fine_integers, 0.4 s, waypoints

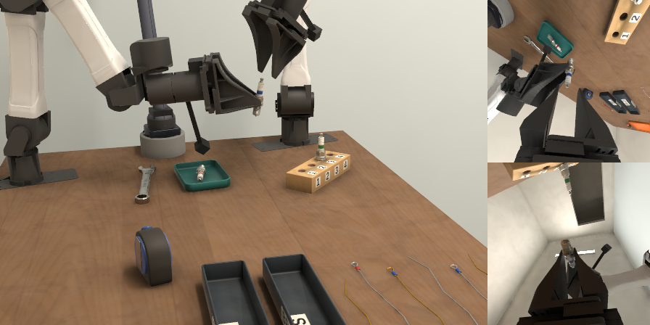R 264 117 960, 39 92 9, -92 38 9, 18. L 273 145 1020, 5 -56 -83, 91 36 -19, 34. Camera 1345 -323 1234, -88 34 -32, 37 93 -3
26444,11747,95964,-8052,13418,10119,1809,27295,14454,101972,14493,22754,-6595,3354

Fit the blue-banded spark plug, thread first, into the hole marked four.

26447,11746,95916,-8047,13424,10110,809,27294,12409,98954,14349,22513,-6647,3354
